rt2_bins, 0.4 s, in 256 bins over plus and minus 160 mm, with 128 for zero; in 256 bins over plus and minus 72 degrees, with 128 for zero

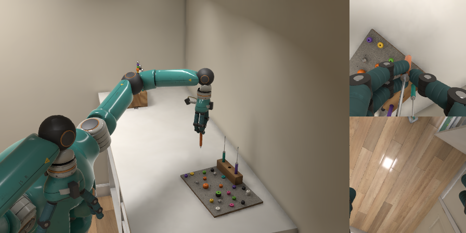R 279 -285 1166, -1 0 -100, 47 88 0, 126, tips 0 -75 146, 12 74 147, -12 74 147. L 398 600 984, -2 -6 -100, 22 97 -6, 0, tips 0 9 145, 12 -6 146, -12 -6 146. Base. Camera 690 -905 1772, -24 87 -43, 96 26 0

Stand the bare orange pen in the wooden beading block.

0 128 128 128 128 128 128 0 128 128 128 128 128 128 128 128 128 128 128 128 128 128 128 255 128 128 128 128 128 128 128 128 128 109 152 128
